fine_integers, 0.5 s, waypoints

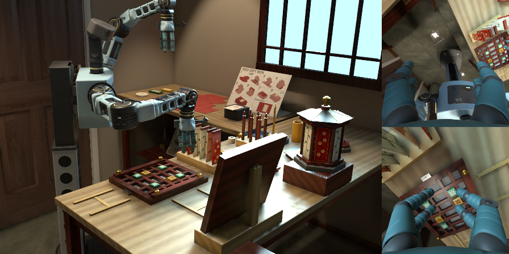R 413 -340 145, 1 1 -100, 5 -100 -1, 39, tips 19 -28 131, 19 28 131, -19 28 131, -19 -27 131. L 395 114 503, 0 0 -100, 0 -100 0, 112, tips 19 66 131, 19 -66 131, -19 -66 131, -19 66 131. Base. Camera 95 -1971 765, 19 93 -30, 98 -20 2
41292,-33968,14468,-31306,-712,-217,3941,1860,-2796,13089,1857,2765,13070,-1857,2752,13117,-1857,-2737,13119,39530,11384,50292,-31405,11,30,11170,1859,6610,13105,1857,-6608,13104,-1857,-6608,13104,-1857,6614,13101,0,0,0

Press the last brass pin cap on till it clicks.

39888,-30633,16981,-31272,-709,-92,3962,1860,-2760,13116,1857,2735,13109,-1857,2730,13099,-1857,-2796,13115,39561,11345,50258,-31414,11,32,11170,1859,6610,13104,1857,-6608,13104,-1857,-6608,13104,-1857,6614,13101,1,-9,-1
